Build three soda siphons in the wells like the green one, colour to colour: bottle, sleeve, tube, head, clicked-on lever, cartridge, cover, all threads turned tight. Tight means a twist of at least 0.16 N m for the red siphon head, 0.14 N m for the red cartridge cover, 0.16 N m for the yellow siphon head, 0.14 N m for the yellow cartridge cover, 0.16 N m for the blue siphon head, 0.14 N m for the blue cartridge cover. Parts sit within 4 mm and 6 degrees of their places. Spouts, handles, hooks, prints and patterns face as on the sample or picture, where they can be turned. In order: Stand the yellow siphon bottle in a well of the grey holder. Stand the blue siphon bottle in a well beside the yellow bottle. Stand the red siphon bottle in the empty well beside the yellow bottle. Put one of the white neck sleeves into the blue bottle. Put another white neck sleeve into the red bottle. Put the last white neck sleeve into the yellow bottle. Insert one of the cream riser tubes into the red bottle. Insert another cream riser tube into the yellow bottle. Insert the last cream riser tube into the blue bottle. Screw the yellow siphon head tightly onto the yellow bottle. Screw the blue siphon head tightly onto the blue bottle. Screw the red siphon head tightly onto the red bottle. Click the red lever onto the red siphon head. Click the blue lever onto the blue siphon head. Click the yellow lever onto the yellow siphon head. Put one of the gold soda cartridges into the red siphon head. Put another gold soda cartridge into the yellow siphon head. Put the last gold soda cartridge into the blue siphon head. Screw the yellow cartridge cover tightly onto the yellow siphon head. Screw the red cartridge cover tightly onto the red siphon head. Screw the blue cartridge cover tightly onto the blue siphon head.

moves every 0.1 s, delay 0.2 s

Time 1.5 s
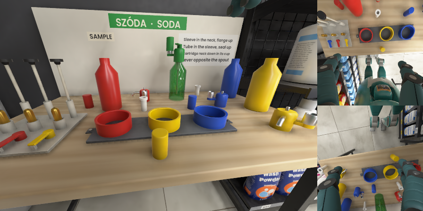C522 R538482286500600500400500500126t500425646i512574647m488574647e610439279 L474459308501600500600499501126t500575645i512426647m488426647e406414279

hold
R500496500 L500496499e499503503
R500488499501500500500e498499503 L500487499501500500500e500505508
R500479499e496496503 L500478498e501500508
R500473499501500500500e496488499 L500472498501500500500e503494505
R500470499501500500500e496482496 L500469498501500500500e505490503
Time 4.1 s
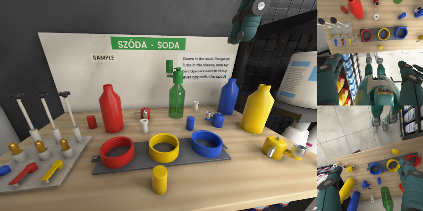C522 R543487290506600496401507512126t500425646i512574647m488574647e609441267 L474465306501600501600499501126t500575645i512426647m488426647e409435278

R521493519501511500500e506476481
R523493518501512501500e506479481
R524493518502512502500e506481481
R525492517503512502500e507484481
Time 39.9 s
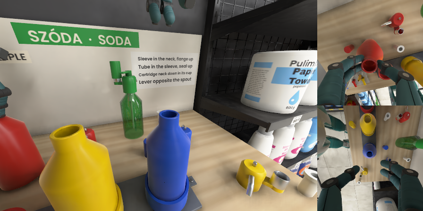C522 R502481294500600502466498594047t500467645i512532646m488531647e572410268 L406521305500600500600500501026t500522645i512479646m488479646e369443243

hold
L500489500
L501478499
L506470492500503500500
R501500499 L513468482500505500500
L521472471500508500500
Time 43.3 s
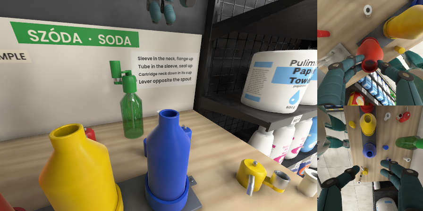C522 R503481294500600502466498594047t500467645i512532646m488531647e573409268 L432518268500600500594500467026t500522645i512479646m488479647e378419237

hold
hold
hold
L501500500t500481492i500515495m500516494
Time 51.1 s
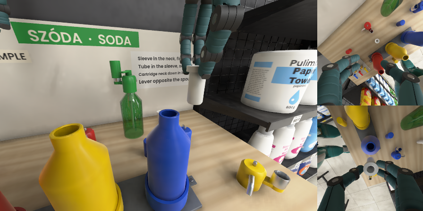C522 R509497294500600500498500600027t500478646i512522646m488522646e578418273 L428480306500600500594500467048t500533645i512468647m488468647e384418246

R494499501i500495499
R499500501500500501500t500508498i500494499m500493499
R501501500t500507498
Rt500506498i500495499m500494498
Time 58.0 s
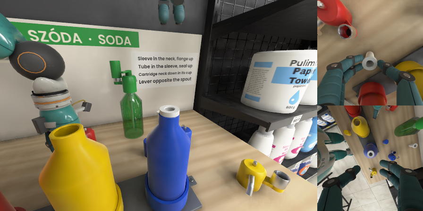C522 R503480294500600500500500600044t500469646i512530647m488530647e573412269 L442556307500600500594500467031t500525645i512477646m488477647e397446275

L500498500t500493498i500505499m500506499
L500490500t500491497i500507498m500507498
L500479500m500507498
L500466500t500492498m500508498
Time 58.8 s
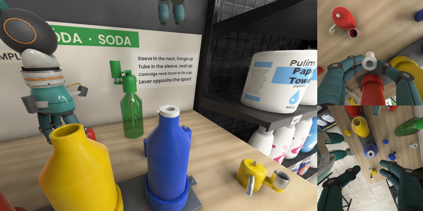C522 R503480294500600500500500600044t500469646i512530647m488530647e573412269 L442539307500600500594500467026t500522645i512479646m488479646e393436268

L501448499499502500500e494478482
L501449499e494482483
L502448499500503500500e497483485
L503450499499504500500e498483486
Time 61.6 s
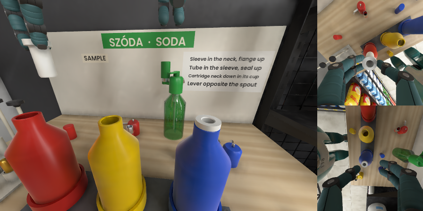C522 R503481294500600500500500600044t500469646i512530647m488530647e573412269 L448488302500600500577500436026t500522645i512479646m488479646e391419255

B504478552
B503483541
B502487529
B501493516
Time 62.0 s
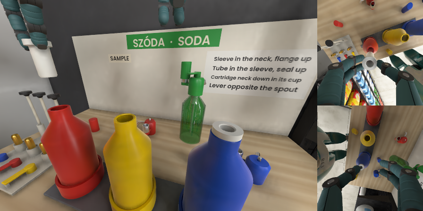C522 R503481294500600500500500600044t500469646i512530647m488530647e573412268 L448488302500600500577500436026t500522645i512479646m488479646e391419256

hold
hold
hold
hold
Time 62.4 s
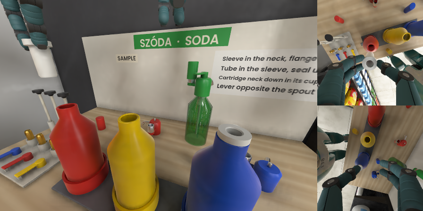C522 R503481294500600500500500600044t500469646i512530647m488530647e573412269 L448488302500600500577500436026t500522645i512479646m488479646e391419255

hold
L503504498
L504510497
L503516498
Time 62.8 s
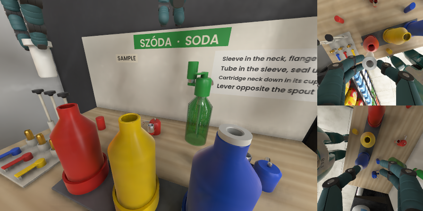C522 R503481294500600500500500600044t500469646i512530647m488530647e573412269 L449489302500600500577500436026t500522645i512479646m488479646e391419255

L501518500
L500513500
L500506500
L500502500
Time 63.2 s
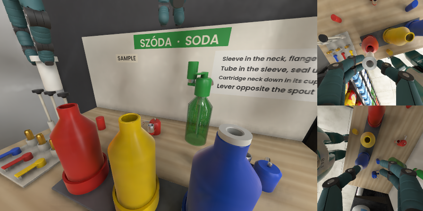C522 R503481294500600500500500600044t500469646i512530647m488530647e573412269 L450495301500600500577500436026t500522645i512479646m488479646e391421257

hold
hold
hold
L502508503
L504516506
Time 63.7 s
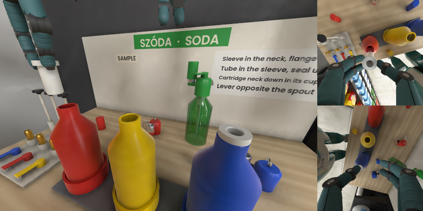C522 R503481294500600500500500600044t500469646i512530647m488530647e573412269 L450496301500600500577500436026t500522645i512479646m488479646e391421257

L504519506
L502517504
L501518501e503503505
L500518499
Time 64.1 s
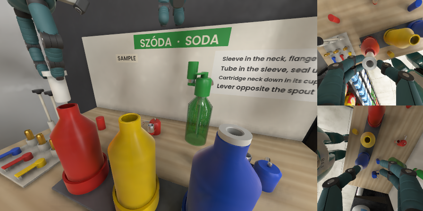C522 R503481294500600500500500600044t500469646i512530647m488530647e573412269 L451503304500600500577500436026t500522645i512479646m488479646e393424261

L500519499
L500521500
L500519500
L501513499
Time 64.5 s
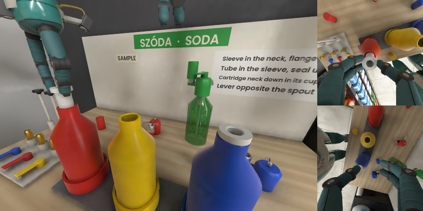C522 R503481294500600500500500600044t500469646i512530647m488530647e573412269 L451510304500600500577500436026t500522645i512479646m488479646e394426263

L501507499
L500504500
hold
hold
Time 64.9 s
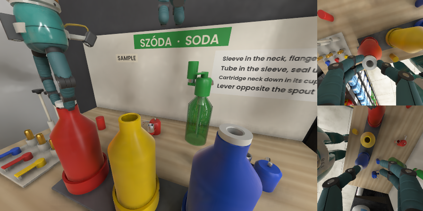C522 R503481294500600500500500600044t500469646i512530647m488530647e573412269 L451515303500600500577500436026t500522645i512479646m488479646e394428265

hold
Lt500496499i500503499m500503499
Lt500499500i500501500m500501500
Lt500501500i500498500m500498500
Lt500503500i500497500m500497500
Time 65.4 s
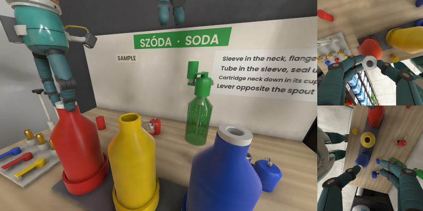C522 R503481294500600500500500600044t500469646i512530647m488530647e573412269 L451515303500600500577500436027t500523645i512479646m488479646e394428265

Lt500504500i500496500m500496500
Lt500506500i500493500m500493500
hold
hold
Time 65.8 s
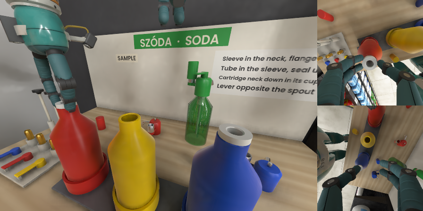C522 R503481294500600500500500600044t500469646i512530647m488530647e573412269 L451515303500600500577500436033t500526645i512476646m488476646e394428265

Lt500502500m500498500
hold
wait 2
R506497504500499500500
R514495510500497500500t500498500i500502500m500502500 L500498500
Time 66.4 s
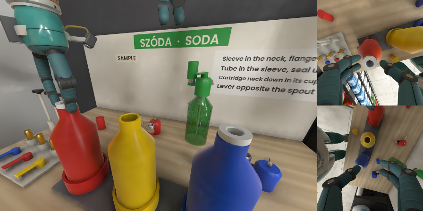C522 R503481294500600500500500600044t500469646i512530647m488530647e573412269 L451515303500600500577500436043t500531645i512471646m488471647e394428265

R525502519500495500500 L500490500
R535512526500493500500 L500480500
R542521530500491500500e528517502 L495468501e495487486
R544525532501490500500e529520501 L487459502
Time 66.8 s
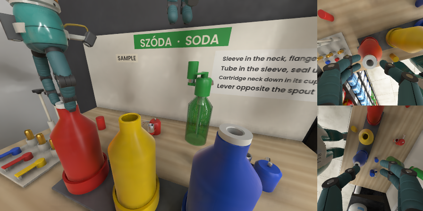C522 R513482301500600500493500600047t500467646i512532647m488531647e581416270 L451511303500600500577500436043t500531645i512471646m488471647e394426263

R545527533501491500500e526521501 L475454502
R544529532500491500500e523522502 L466456502
R543528532501491500500e520520501 L463458504
R543532532500491500500e517523503 L464466503
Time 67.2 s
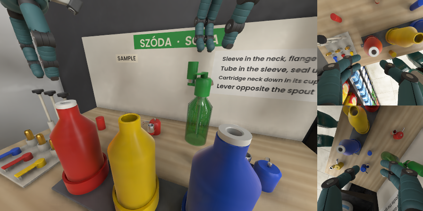C522 R532493315500600500479500598047t500467646i512532647m488531647e592425270 L441493304500600500577500436043t500531645i512471646m488471647e387422253

R543531532501491500500e514522503 L471474503
R543532531501491500500 L479483502
R541536529501491500500 L488495501
R539537529501491499500 L495500501
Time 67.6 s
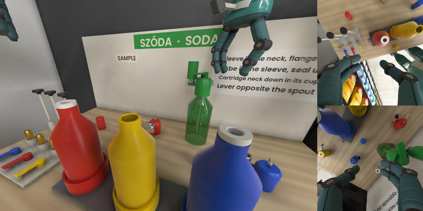C522 R551507328499600500466500594047t500467646i512532647m488532647e599435272 L429481305500600500577500436043t500531645i512471646m488470647e382421247

R537540528501492499500
R534544526501493500500e499527509
R529547522501494500500e497528510
R524548517501495500500e495529510
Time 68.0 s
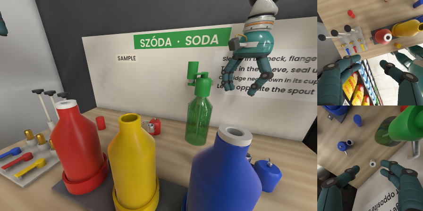C522 R565522338500600500456500590047t500467646i512532647m488532647e600446275 L427481305500600500577500436043t500531645i512471646m488470647e382422246

R515544510500497500500
R507532506
R502520502
R501508501
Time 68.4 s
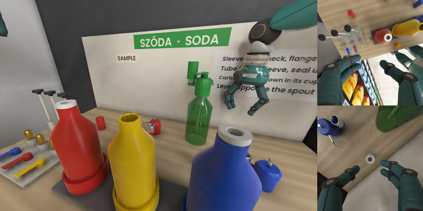C522 R574541345499600500451500587047t500467646i512532647m488532647e598458278 L427481305500600500577500436043t500531645i512471646m488470647e382422246

R500502500
hold
R500500500
hold
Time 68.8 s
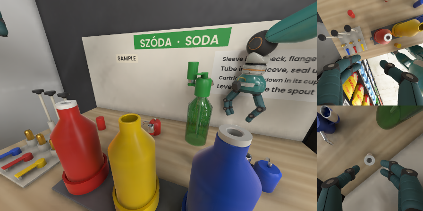C522 R574545345500600500451500587047t500467646i512532647m488532647e598459279 L427481305500600500577500436043t500531645i512471646m488470647e382422246

R500501500
R499510499
R499520497
R500527497
R500527499t500505500i500495500m500496500
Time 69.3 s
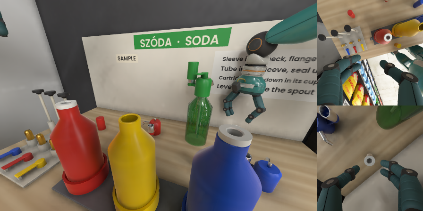C522 R574548345500600500451500587047t500467646i512532647m488532647e597462279 L427481305500600500577500436043t500531645i512471646m488470647e382422246

R500519500t500511500i500494500m500489500
R500508500t500506500m500495500
Rt500506500i500494500m500495500
Rt500501500i500497500m500499500
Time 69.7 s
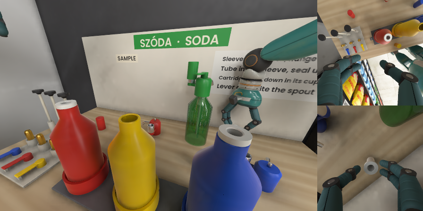C522 R574557344500600500451500587034t500475646i512527647m488525647e596467280 L427481305500600500577500436043t500531645i512471646m488470647e382422246

Rt500505499i500497499m500496499
Rt500508497i500495498m500493498
Rt500511497i500493498m500491498
R500500500t500510497
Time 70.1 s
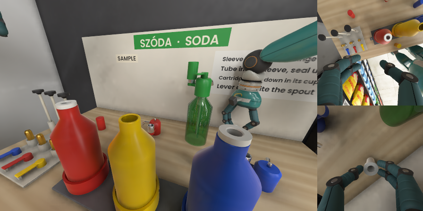C522 R574557344500600500451500587029t500477646i512523647m488523647e596467280 L427481305500600500577500436043t500531645i512471646m488470647e382422246

hold
hold
R500490500i500494498m500491497e501490500
R499478500500499499500
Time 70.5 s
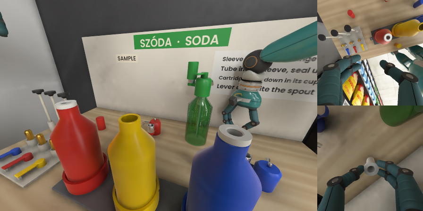C522 R574557344500600500451500587027t500479645i512522646m488523647e596467280 L427481305500600500577500436043t500531645i512471646m488470647e382422246

R499464499
R498456498500500500500
R494451496
R490450493500501500500e504470492
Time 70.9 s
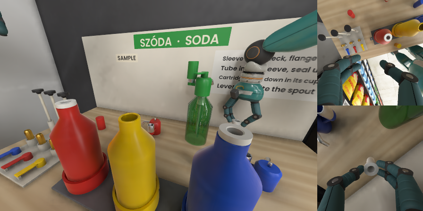C522 R574546344501600500450500587026t500479645i512522646m488522646e599457278 L427481305500600500577500436043t500531645i512471646m488470647e382422246

R485450490500502500500e502469492
R480452487499503500500e501472492
R475458484499503500500e499475493
R471462482499503500500
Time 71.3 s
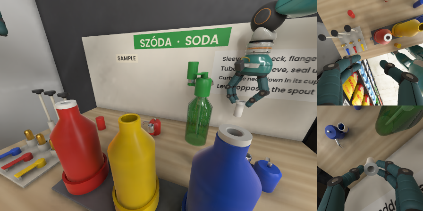C522 R569525340500600501452499588026t500479645i512522646m488522646e600445274 L427481305500600500577500436043t500531645i512471646m488470647e382422246

R467465479499504500500
R463471476499504500500
R460476475500504500500
R458481474500505500500e487482500
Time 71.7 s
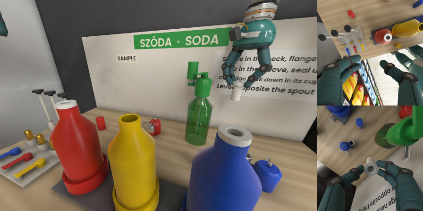C522 R554508331500600500458500591026t500479645i512522646m488522646e599436272 L427481305500600500577500436043t500531645i512471646m488470647e382422246

R457486473499505500500e484482501
R456488473499505501500
R455491472499505501500
R456493472500505500500
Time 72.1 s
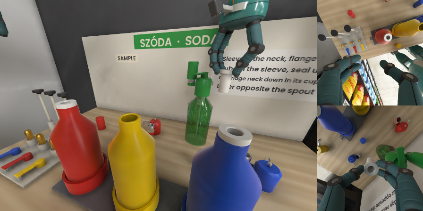C522 R538501321501600500464500593026t500479645i512522646m488522646e592429273 L427481306500600500577500436043t500531645i512471646m488470647e382422246

R456494472500505500500
R456494473499506500500e473487504
R455494472499506500500e469487504
R455495472500505500500e468488503
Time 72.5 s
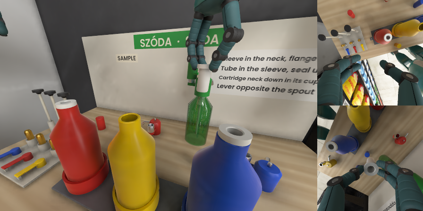C522 R516498308500600500472500596026t500479645i512522646m488522646e582424275 L427481305500600500577500436043t500531645i512471646m488470647e382422246

R456496472500505500500e466490503
R457497473499505500500e464491502
R463499477499504501500
R471500482500503501500
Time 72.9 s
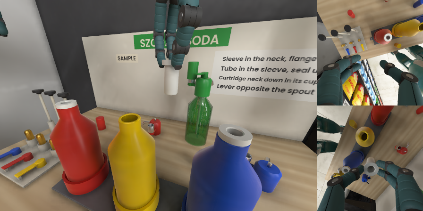C522 R499496297501600500479500598026t500479645i512522646m488522646e567419276 L427481306500600500577500436043t500531645i512471646m488470647e382422246

R484502490
R494502497
R499501500
hold
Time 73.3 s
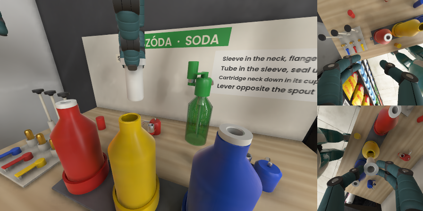C522 R489496291500600500483500598026t500479645i512522646m488522646e560419276 L427481305500600500577500436043t500531645i512471646m488470647e382422246

hold
R496509500500501500500
R493517501
R494520501
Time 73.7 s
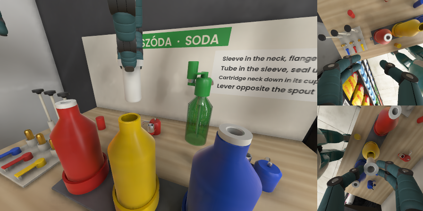C522 R487499291500600500483500599026t500479645i512522646m488522646e559419277 L427481305500600500577500436043t500531645i512471646m488470647e382422246

R496518501
R499517500
R500518500
R500521500e495506503
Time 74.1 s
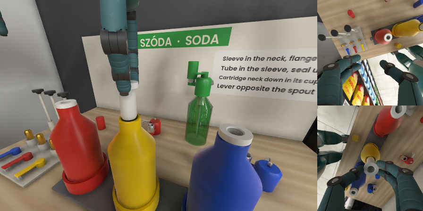C522 R486506291500600500483500599026t500479645i512522646m488522646e556423279 L427481305500600500577500436043t500531645i512471646m488470647e382422246

R500521500
R500517500
R500514500
R500508500
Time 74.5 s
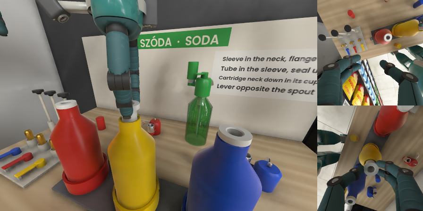C522 R486515291500600500483500599026t500478645i512522646m488522646e554426281 L427481305500600500577500436043t500531645i512471646m488470647e382422246

R500504500
hold
hold
Rt500507498i500496499m500494498
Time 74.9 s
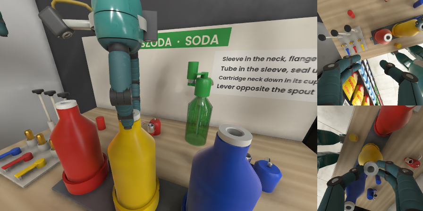C522 R486517291500600500483500599026t500478645i512522646m488522646e554428281 L427481305500600500577500436043t500531645i512471646m488470647e382422246

Rt500502500i500499500m500498500
Rt500499500i500501500m500501500
Rt500498500i500502500m500502500
Rt500497500i500503500m500503500
Rt500496500i500504500m500504500
Rt500493500i500506500m500505500
hold
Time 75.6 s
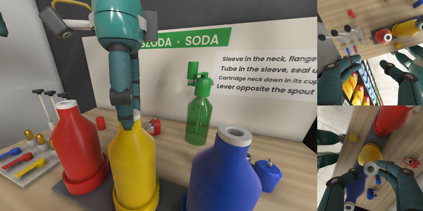C522 R486517291500600500483500599032t500475646i512524646m488525646e554428281 L427481305500600500577500436043t500531645i512471646m488470647e382422246

hold
hold
hold
hold
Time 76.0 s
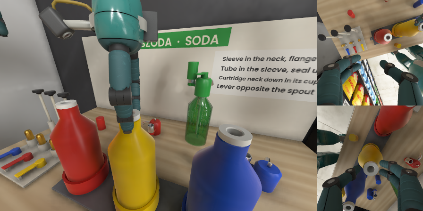C522 R486517291500600500483500599043t500469646i512530646m488529646e554428281 L427481305500600500577500436043t500531645i512471646m488470647e382422246

R500490500i500500501 L499502507500503500500t500501500i500499500m500499500
R501480501 L497504515500507500500
R508472507 L494513525500511500500
R517470513 L492522533500515500500
R528467521e528488492 L491530539500518500500
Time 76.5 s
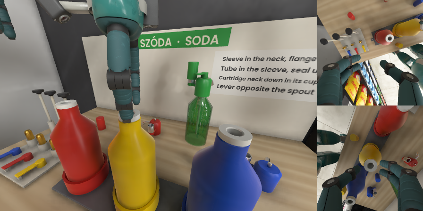C522 R488508293500600500483500599043t500469646i512530647m488529646e557425280 L425485313500600500569500427044t500532645i512470646m488470647e384423250

R535465526e532488490 L491534542501520500500e515516528
R538465528 L491535541501520500500e516518528
R539464529 L492533538501518500500e516520526
R538467528 L494530528500513500500e513519521
